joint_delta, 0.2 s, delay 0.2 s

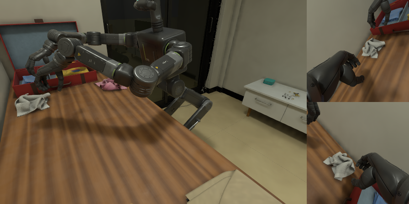R joints 101 41 -80 80 70 -53 24, 704 -196 145, 21 7 -98, 92 32 22, 42, tips 15 18 124, 21 75 125, 4 76 125, -13 76 122, -27 78 109. L joints 92 26 -61 80 65 -69 15, 664 61 152, 13 -8 -99, -82 56 -15, 36, tips 15 -21 124, 21 -72 125, 4 -72 125, -12 -73 122, -27 -75 109. Torso joints 167. Base. Camera 655 866 471, -47 -72 -51, -84 54 0

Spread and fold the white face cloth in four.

R424492499555190562788501t500500500i500500500m500500500r500500500l500500500 L500500500500500500500499t500500500i500500500m500500500r500500500l500500500 B500500500
